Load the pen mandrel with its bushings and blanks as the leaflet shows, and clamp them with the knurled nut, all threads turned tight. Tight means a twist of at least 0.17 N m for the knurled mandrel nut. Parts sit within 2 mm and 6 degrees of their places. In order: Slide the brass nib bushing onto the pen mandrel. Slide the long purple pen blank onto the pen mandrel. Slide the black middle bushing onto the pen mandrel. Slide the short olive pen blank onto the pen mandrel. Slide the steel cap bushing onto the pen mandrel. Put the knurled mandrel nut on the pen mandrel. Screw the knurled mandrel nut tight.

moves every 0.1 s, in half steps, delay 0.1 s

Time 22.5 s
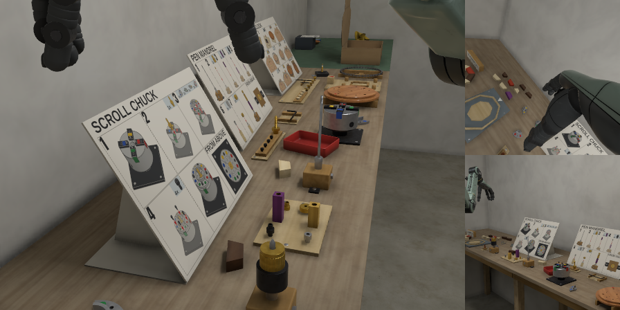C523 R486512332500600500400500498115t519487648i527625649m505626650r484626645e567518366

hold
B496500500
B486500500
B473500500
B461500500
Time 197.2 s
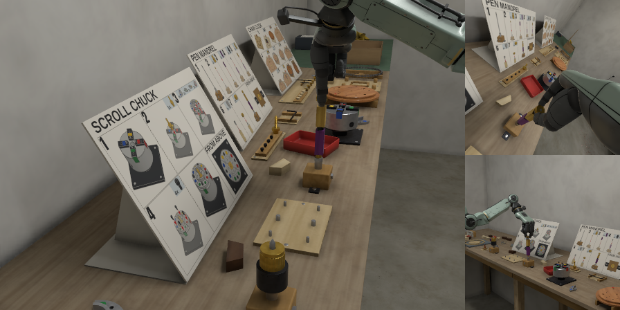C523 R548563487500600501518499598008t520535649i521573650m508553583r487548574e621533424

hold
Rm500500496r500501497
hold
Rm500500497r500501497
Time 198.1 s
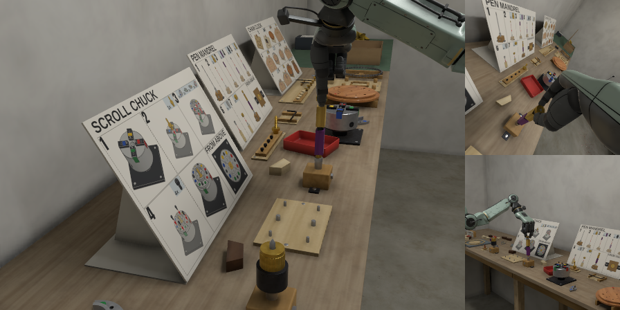C523 R548563487500600501518499598009t520535649i521573650m508554576r487552568e621533424

hold
Rt501507498i501494498m500500501r500499501
Rt500496500i500504500m500500503r500499502
Rt498495500i502505500m500500504r500499503
Rt492498500i507503500r500500503
Rt487503500i513498500m500500503r500500503
Rt485507500i514493500
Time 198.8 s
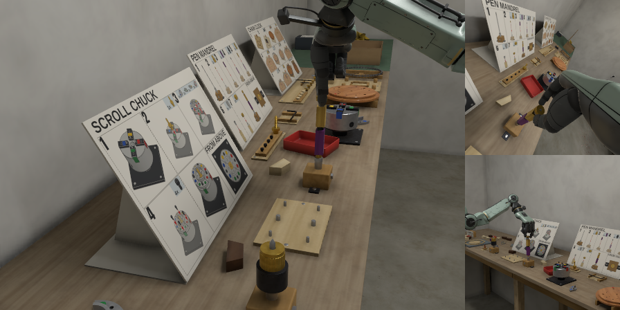C523 R548563487500600501518499598015t517531649i524577650m508554579r487551570e621533424

Rt490509500i510491500r500499502
Rt499510500i502490499m500500501
Rt507512499i495488497m500500502
Rt511513499i492486496r500500501
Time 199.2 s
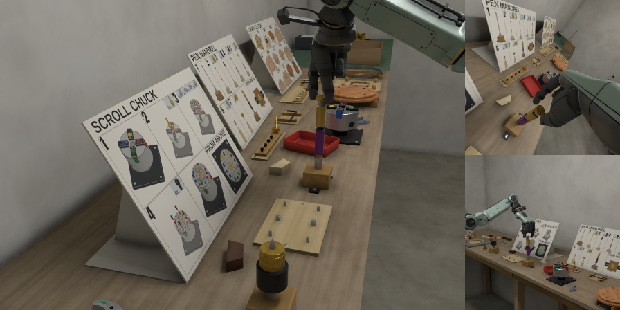C523 R548563487500600501518499598001t503540649i538568650m508554581r487550573e621533424

Rt512508499i494491497
Ri495492497
Rt513508498i495492496r500500501
Rt513508498i494492496
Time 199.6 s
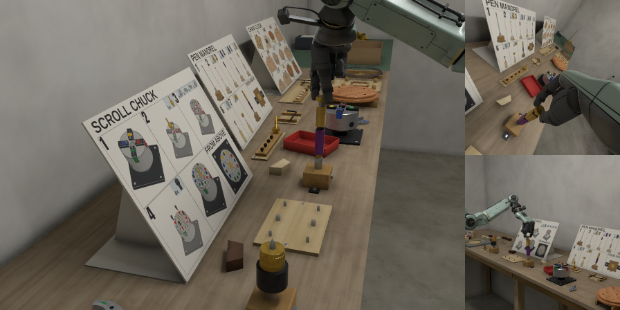C523 R548563487500600501518499598000t506541649i534565650m508554583r487550574e621533424

Rt514509498i493492496
Rt515509498i493491496
Rt516510497i494490496m500500501
Rt517511497i496489496
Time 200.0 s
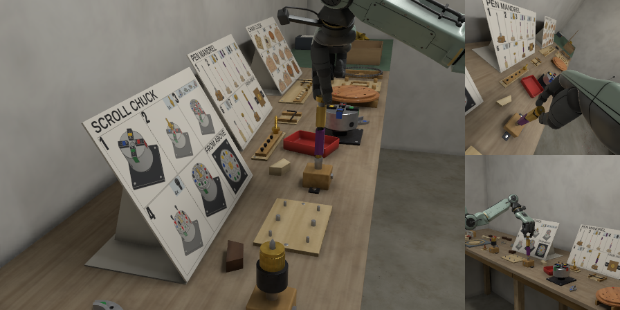C523 R548563487500600501518499598003t507539648i528569651m508554583r487550574e621534424

hold
Rt511510497i500490496
Rt509502499i500498498
R491498499499500502500t508494501i499506500
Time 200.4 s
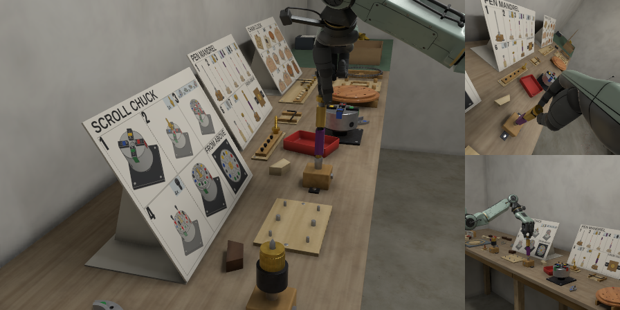C523 R549563487501600501518499598005t512538648i522570650m508554584r487550574e622534424

Rt507493501i499507500
hold
Rt501498500
hold
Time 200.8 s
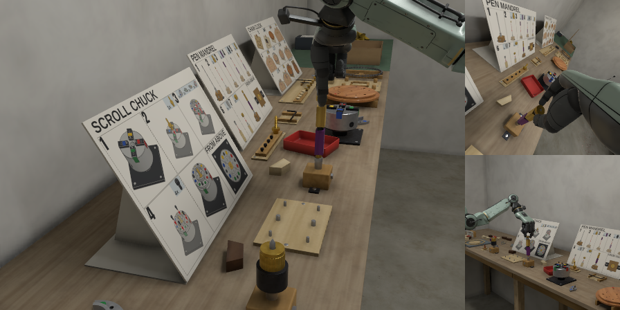C523 R548563487500600500518500598014t519531648i521577650m508554584r487550574e621533424

hold
Rt500501500m500500502r500500501
Rt500502500i499502500m500500503r500498504
Rr500498505
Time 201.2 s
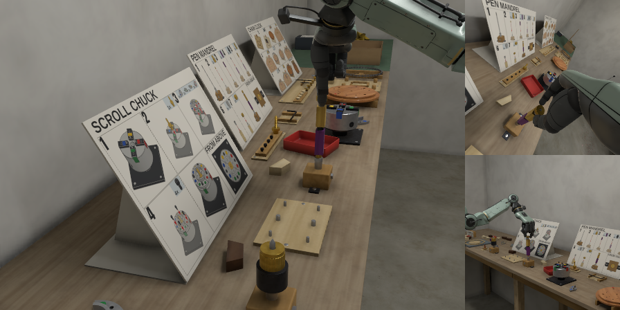C523 R548563487500600500518500598015t519531648i521578650m508554585r487550575e621533424

Ri499502500m500500502
Rt500495501i500508501m499500504
Rt500480503i500520503m498506530
Rt500470502i504531502m497534555
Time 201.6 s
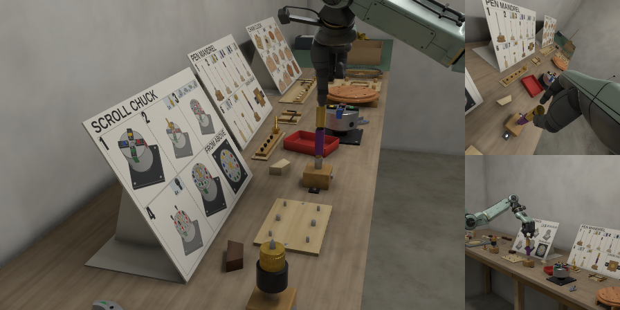C523 R548563487500600500518500598019t519530649i521584651m507553590r487548580e621533424

Rt500462498i508535498m502564555
Rt500472497i506520498m505563533
Ri505513497m501541509
Rt500494498i503506498m500517500
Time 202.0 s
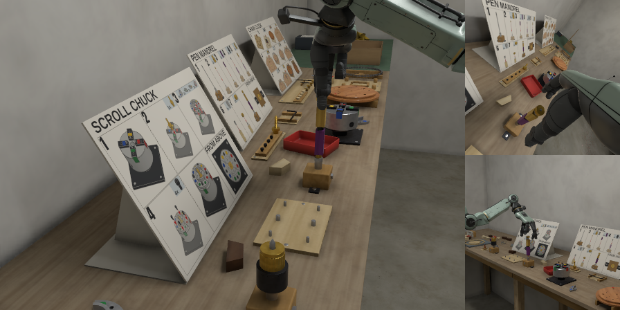C523 R548563487500600500518500598108t519491648i529621651m509615650r487548580e621533424

hold
Rt500499500
R500500500500496500500t500508502i500499500m500497500
R500500500500490500500t500512502i500496500m500493500
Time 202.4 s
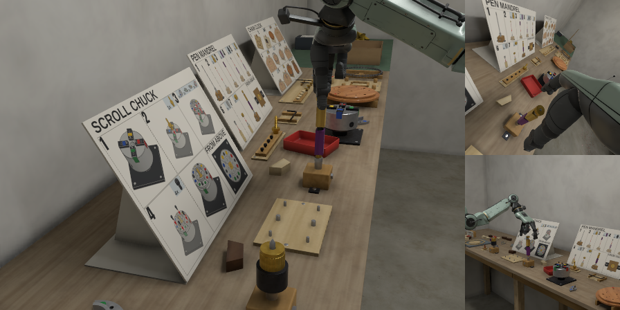C523 R548563487500600500517500598115t519487647i530621651m508625650r487548580e621533424

R501500498500482500500t500514501i500494499m500490500
R501500498500474500500t500510500i501495498m500489500
R501500498500468500500t500509500m500489500
R500500500500468500500t500509500i501496499m500489500
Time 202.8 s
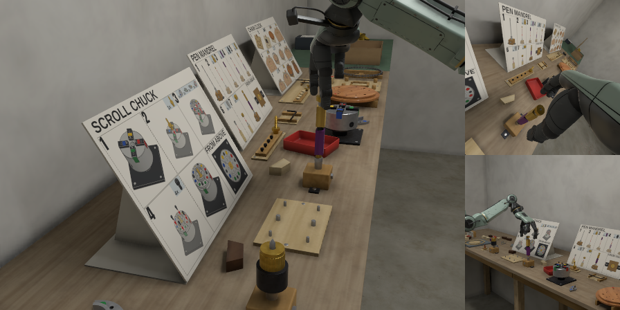C523 R548563487500600500501500600090t519503649i530611651m508613650r487548580e624535423

R500500500500468500500t500510500i500494500m500489500
R500500500500466500500t500509500i500491500m500489500
R501500498499466502500t500509500i500489500m500489500
R501502498499466502500t500508500i500489500m500489500
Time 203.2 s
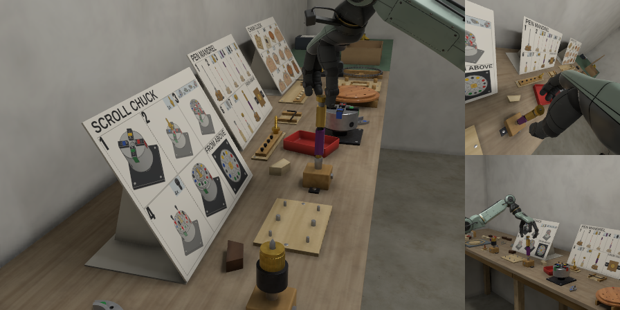C523 R548563487501600500476500597068t519514649i531604650m508600650r487548580e629538423

R500500500500466500500t500508500i500489500m500489500
R501500498500468500500t500508500i500489500m500488500
R501500498499468502500t500509500i500489500m500493500
R500500500499466502500t500509500i500489500m500495500
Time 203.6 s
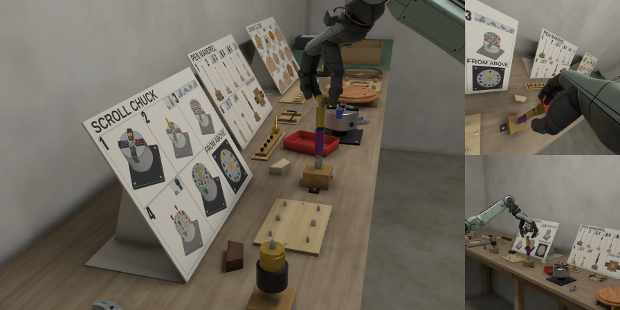C523 R548563486501600500452500588045t519524649i531590650m508585650r487548580e634540423

R500502500500466500500t500504500i500495500m500497500
R502500501500468500500t500500499i500499500m500499500
R501500498499468502500t500504498i500498499m500497499r500500499
R500500500499466502500t500501500i500498500m500499500r500500501
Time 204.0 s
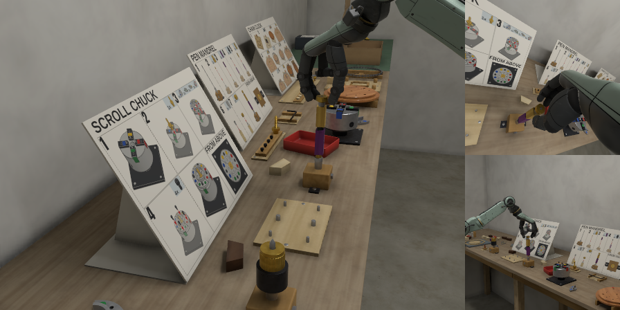C523 R548563487501600500431500572034t519529649i531583650m508582650r487548580e637541424

R500500500500466500500t500502500m500499500r500501500
R500500500500468500500t501505499i499498499m500498499r500500498
R500502500499468502500t500501500i500499500m500500501r500500499
R500500500499470502500i500501500m500501500r500500501
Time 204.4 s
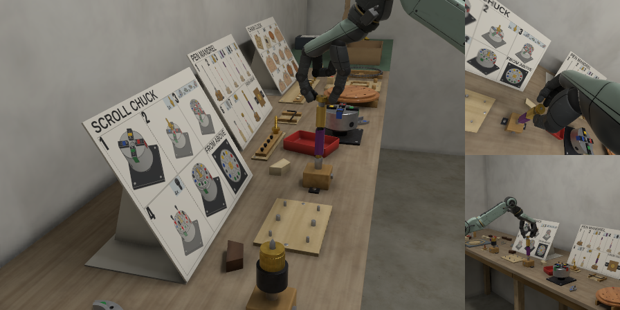C523 R548563486500600500415500552027t520533648i530580649m508580649r487549578e638541427

R501500498500474500500i500501501m500501501
R501500498500480500500r500500501
R500500500500488500500
hold
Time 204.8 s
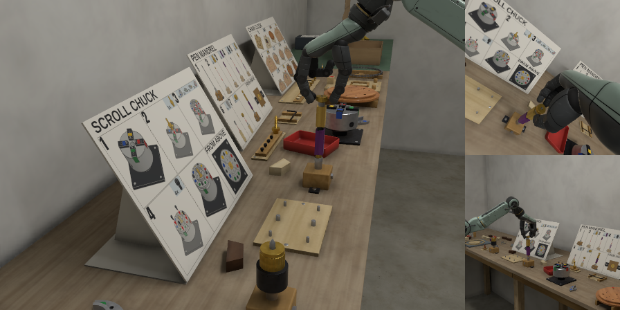C523 R548563486500600501407500536030t519532648i530581650m508581650r487549580e639540429

hold
Rt500501500i500498500m500498500
Rt500504500i500494500m500494500
hold
Rt500504500i500494499m500494499
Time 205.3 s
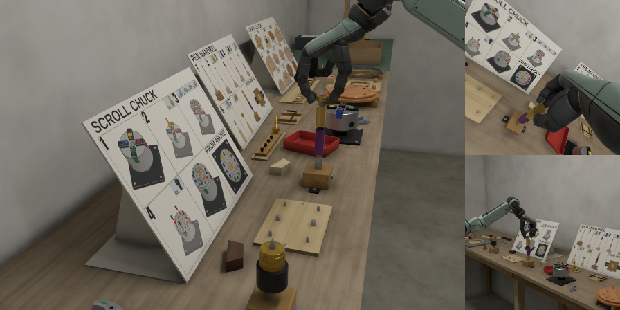C523 R548563486500600501406500535024t520534648i530577650m508577650r487549580e638540429

Rt500504500i500494499m500494499
Ri500495500m500494500
Rt500499500i500501500m500499500
Rt501510497i499496498m500496497r500500498
Rt502522493i498491496m499491495r500500496
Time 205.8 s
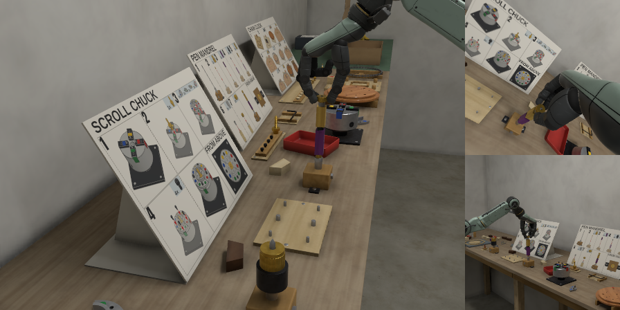C523 R548563486500600501406500535017t520536649i531573650m508572651r487549580e638540429

Rt502524492i498489496m499489495
Rt502521493m499490496r500500496
Rr500500497
Rt502521493i499489497m500489496r500500497
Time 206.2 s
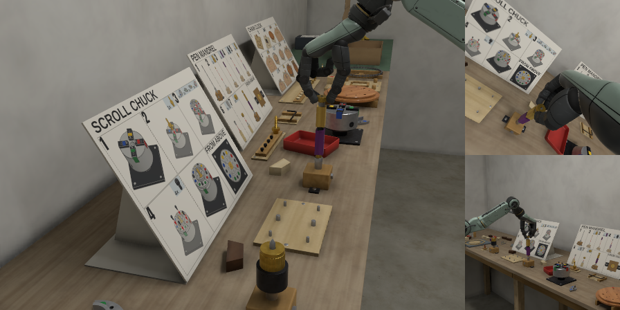C523 R548563486500600500406500535014t520539648i530572649m508572649r487549576e639540429

Rr500501497
Rt502522492m500489495r500501497
Rt502523492i498489496r500501497
Rt502524492i498488496m499488495r500501497
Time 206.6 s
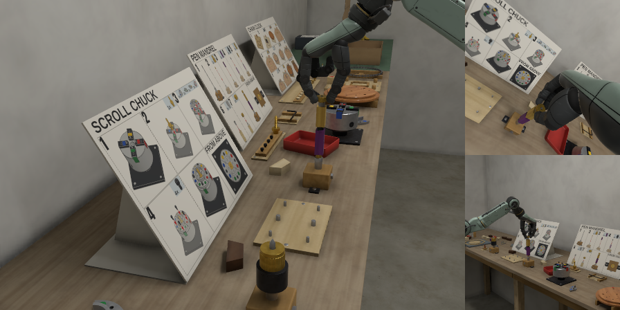C523 R548563486500600501406500535014t520539648i531572650m508572650r487549572e639540429

Rt502525491m499488494r500501497
R501500498498502499500r500501498
R501500498498504499500t503526490i497488495r500501498
R500500500500508500500t503527490i497487495m499487494
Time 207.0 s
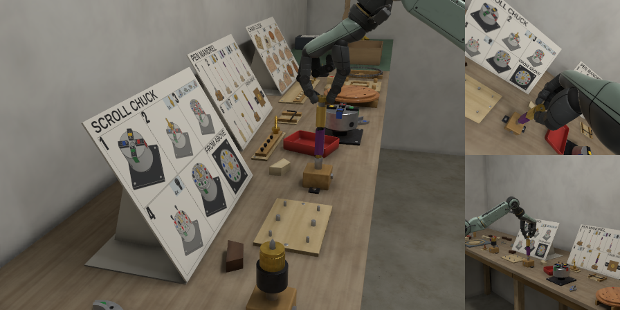C523 R548563486500600500407500536013t520539648i532571650m508572649r487551568e638540429

R500500500500514500500t503528489i497486495m499486494
R501500498500520500500
R500500500500526500500
R500500500500530500500
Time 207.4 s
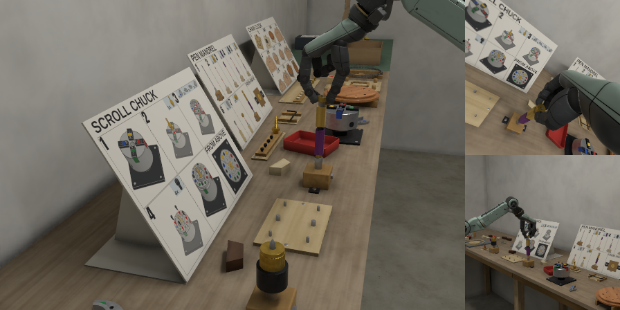C523 R548563486500600500411500545013t518539648i531571649m508572650r487551567e639540428

R502500501500532500500
R502500501501532498500t507528489m499485493
R500500500501530498500
R500500500500530500500
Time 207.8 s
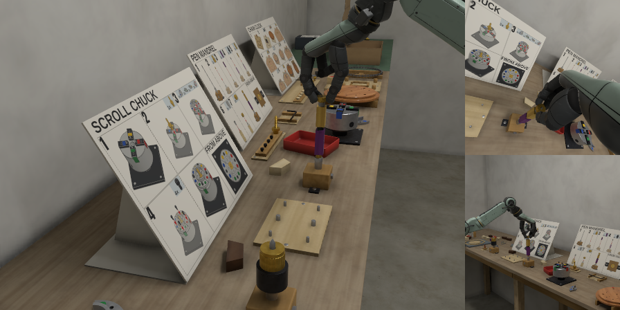C523 R548563486500600500424500565012t516540647i532571649m508572650r487551567e638541425

R502498501500530500500t510528490
R502498501501530498500
R502500501501530498500t512527490
R502498501500520500500
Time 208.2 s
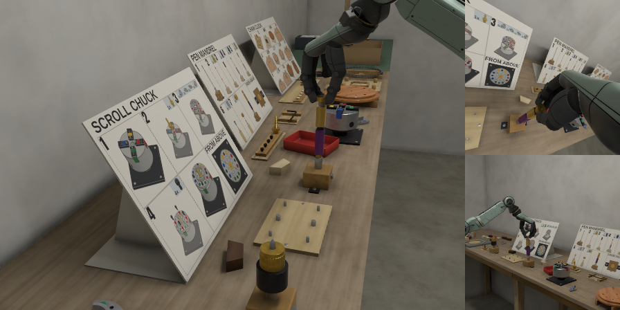C523 R548563486500600500440500580012t515540647i532570649m508572650r487551567e637541423

hold
Rt512528489i496486494
hold
R502500501500502500500t513528489
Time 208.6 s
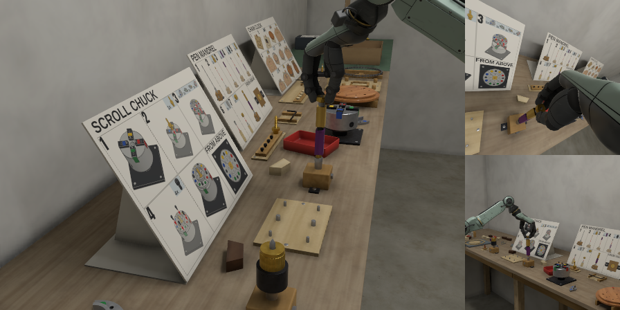C523 R548563486500600500447500585012t515540648i532571649m508572650r487551567e636541423

R502500501500514500500
R502498501501528498500
R502498501501534498500
R502500501500534500500t514528489i496485494
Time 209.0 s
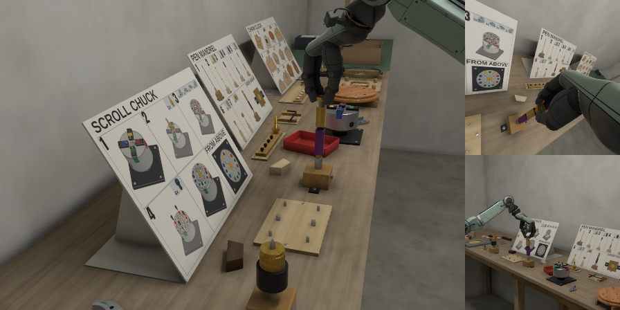C523 R548563486500600500459500591012t516540648i532571649m508572650r487551567e635540423

R503498499500534500500
R503498499498534499500
R504500500498522499500
Rt499524491m499483492
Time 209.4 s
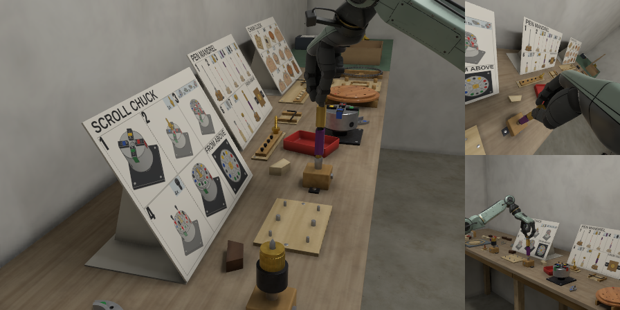C523 R547563486499600500481500598008t531543647i530569649m508572650r487551567e630538422

R509498496501502498500t491516493m499483491
Rt489509496i499489496m499486494
hold
Rt491509496
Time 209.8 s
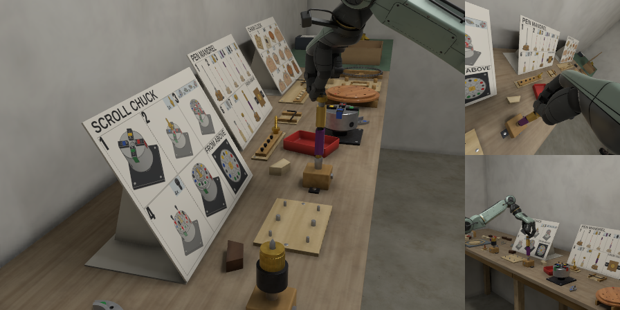C523 R547563487499600501483499599000t534558642i530567648m509569649r487551567e629538422

R511492493498500499500t490503500i498493498m499490496r500499503
R511486493t488491505i499500500m499498499r500497507
R509478494t486481507i500506501m499504500r500498509
R510472492t485478507i501507501m500505500r500500508
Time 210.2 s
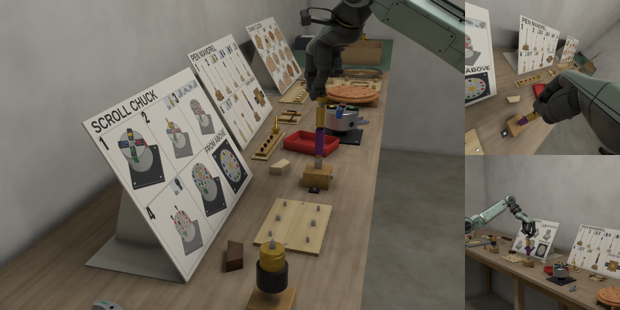C523 R547562487500600500484500599000t534557643i530568649m508570650r487549572e629538423

R511480493t483478505i501506501m500504500r500500507
Rt485482503
Rt497497500r500499502
Rt502503500
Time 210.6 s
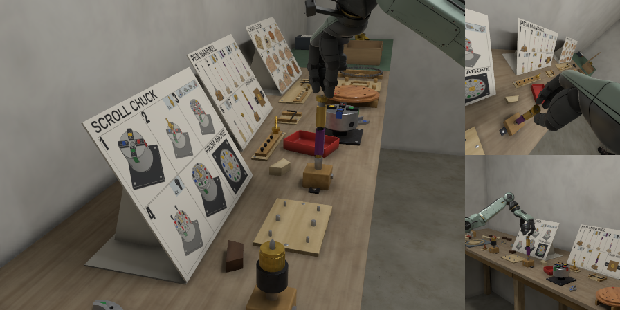C523 R549559486500600500483500599023t516533649i531574650m508575650r487549580e628537423

Rm500499500
Rt502503500
hold
R501498498
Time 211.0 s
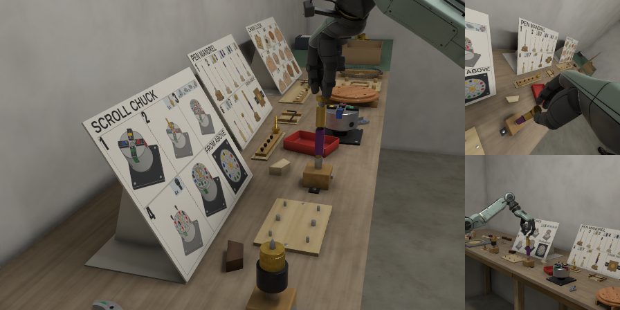C523 R548559486500600500483500599018t519537649i531575650m508574650r487548580e628537423

hold
hold
hold
hold
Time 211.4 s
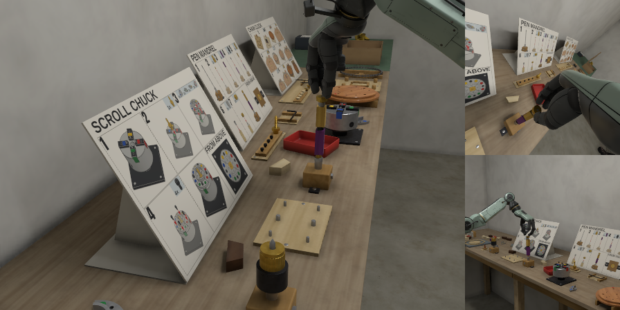C523 R548559486500600500483500599018t519537649i531575650m508574650r487548580e628537423

Rt500498500i500502500m500503500
Rt500494500i500506500m500507500
Ri500506500
hold
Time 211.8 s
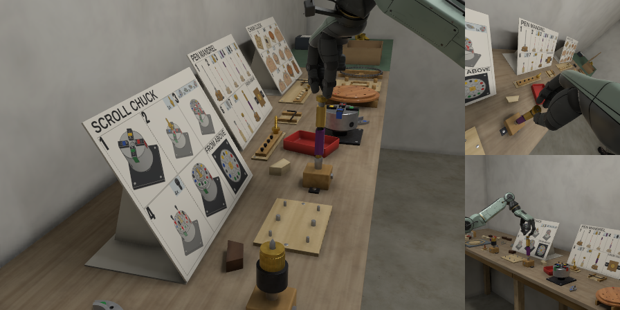C523 R548559486500600500483500599025t519534649i531578650m508579650r487548580e628537423

hold
hold
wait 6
R499502502500492500500
R499502502500482500500
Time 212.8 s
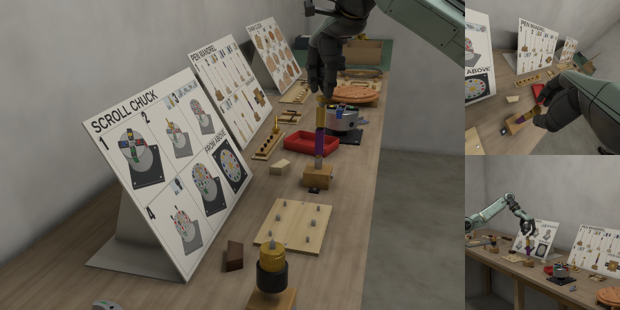C523 R548559486500600500482500598030t519532649i531581650m508581650r487548580e628537423

R500504500500474500500
R500504500500470500500
R502504501500468500500
R502504501500466500500
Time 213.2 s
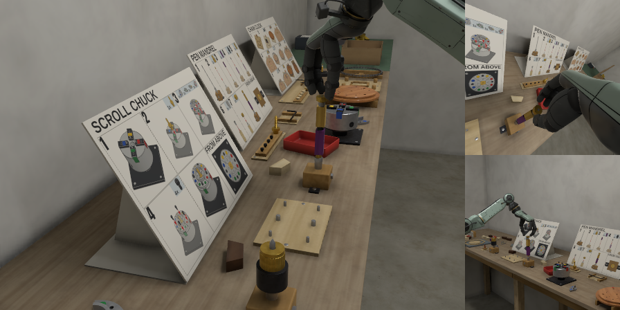C523 R548560486500600500463500593030t519532649i531581650m508581650r487548580e631539423

R500506500499466502500
R500504500499466502500
R500504500500464500500
R500504500500464500500
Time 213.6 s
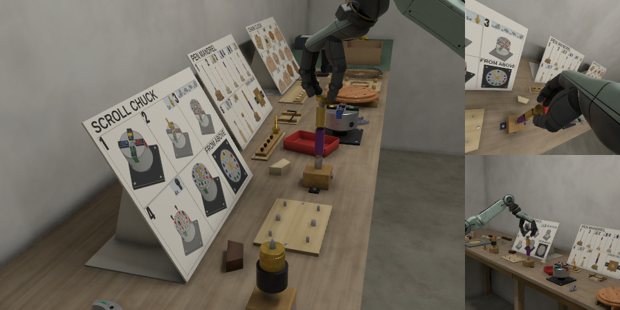C523 R548561486500600500439500580030t519532649i531581650m508581650r487548580e635540424

R500506500499466502500
R500506500499466502500
R502504501500466500500
R500504500500466500500
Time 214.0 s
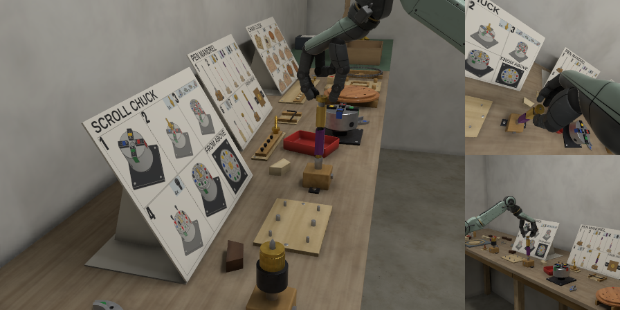C523 R548562486500600500420500560030t519532649i531581650m508581650r487548580e638541426

R499504502499468502500
R499504502499470502500
R500504500500478500500
R501502498500484500500
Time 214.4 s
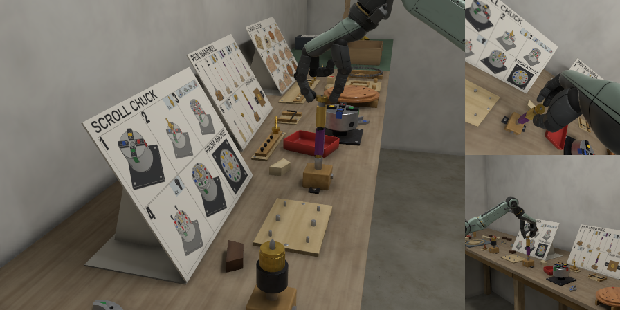C523 R548563487500600500408500540030t519532649i531581650m508581650r487548580e639540429

R500500500
hold
hold
Rt500504500i500498500m500498500
Rt500508500i500495500m500495500
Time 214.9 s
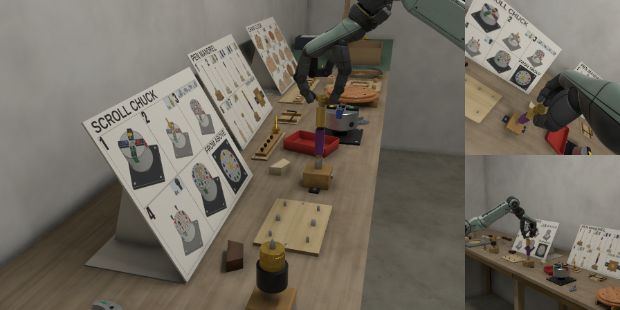C523 R548563486500600500406500535030t519532649i531581650m508581650r487548580e638540430

hold
Rt500506500i500495500m500495500
Rt500501499i500495500m500495500
R500500500i500495500m500495500
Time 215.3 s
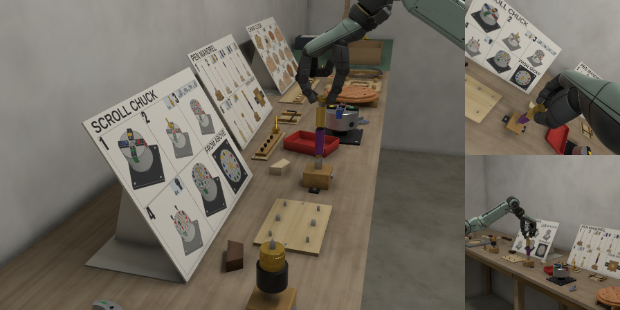C523 R548563486500600500406500535018t519538650i531575650m508575650r487548580e638540430

Ri500497500m500499500
Rt501515496i499495498m500496497r500500499
Rt503527492i498491496m499491495r500500496
Rt504535487i497486494m499486493
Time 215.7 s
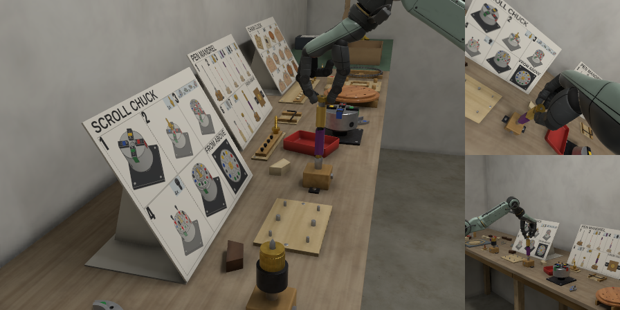C523 R548563486500600500406500535015t519538648i531573650m508573649r487548579e639540429

Rt504532488r500500496
Rr500500497
Ri498485495r500500497
Rm500488495r500500497
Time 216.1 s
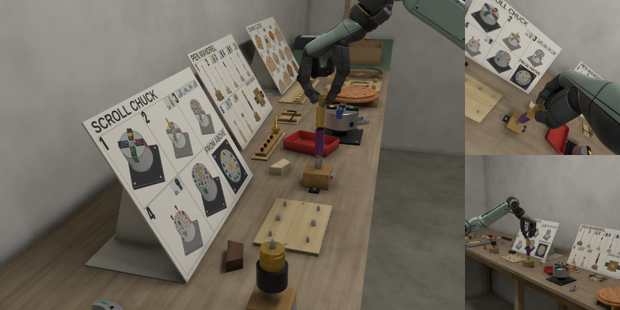C523 R548563486500600500406500535013t519540649i531573650m507572649r487549574e639540429

Rr500501497
hold
Rr500501497
hold
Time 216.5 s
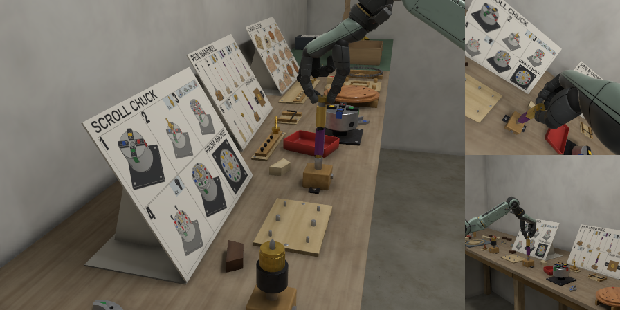C523 R548563486500600500406500535012t519541649i532573650m508572649r487549571e639540429

R497500501500502500500
R497500501500506500500r500501498
R498500499500510500500
R498500499500512500500
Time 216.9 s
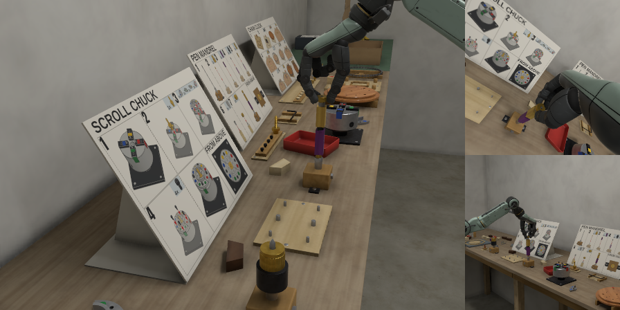C523 R548563486500600500408500538012t519541649i532573650m508572649r487550568e639540429

R497500501500520500500
R497500501500528500500
R498500499500530500500t507531488r500501500
R497500501500530500500
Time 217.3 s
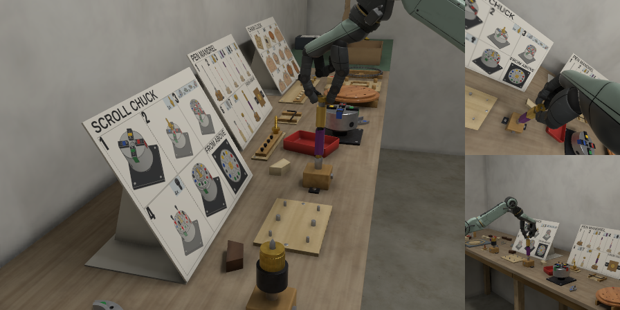C523 R548563486500600500415500553012t516541648i532572650m508572649r487551567e639540427

R499500502500532500500
R499500502500532500500
R499500502501532498500t511531488m499486494
R499500502501532498500
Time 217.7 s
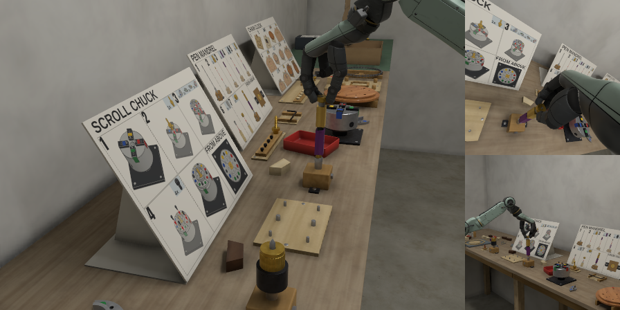C523 R548563486500600500429500571012t514541648i532571649m508574650r487552567e638541425

R501500503500532500500
R502500504500530500500t512531488m499485493
R501500503500518500500
Rt512531487i496485494m500488494
